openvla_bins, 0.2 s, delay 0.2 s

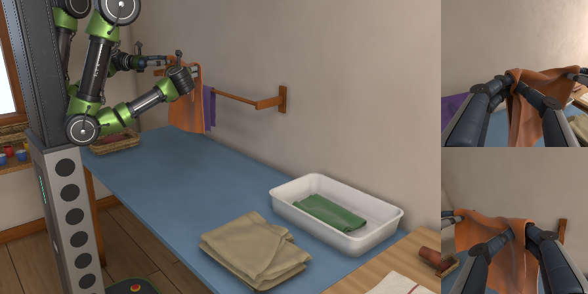R -107 -298 1490, 38 -33 86, 92 12 -37, 0, tips 0 -6 146, 12 6 147, -12 5 147. L -220 -358 1631, 99 -5 9, 10 38 -92, 0, tips 0 7 146, 12 -6 147, -12 -6 147. Base. Camera 811, -3 -93 -38

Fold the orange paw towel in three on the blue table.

128 128 128 128 128 128 0 128 128 128 128 128 128 128 128 128 128 128 128 128 128 128 0 128 128 128 128 128 128 128 128 128 128 128 128
